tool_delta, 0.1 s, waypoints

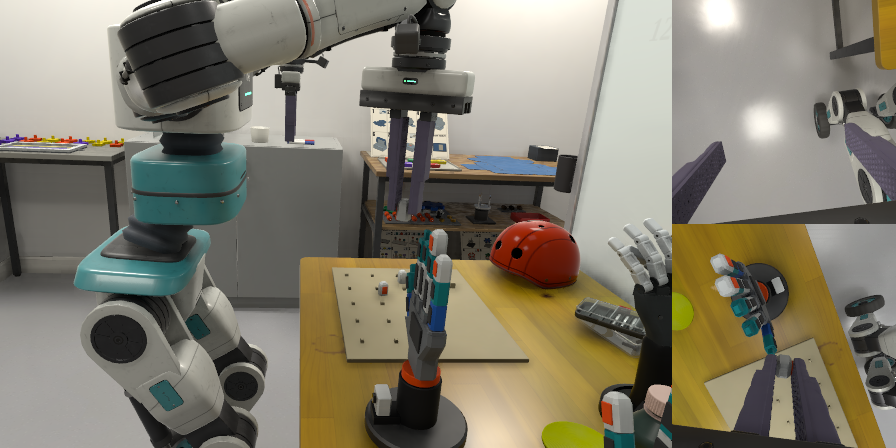R 97 152 607, -1 100 1, -89 -1 46, 17. L -119 157 1349, 0 100 0, 5 0 -100, 128. Base. Camera 432, 1 29 96, 100 -5 0

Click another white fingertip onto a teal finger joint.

R533465470501501464483 L501500499 B500500500
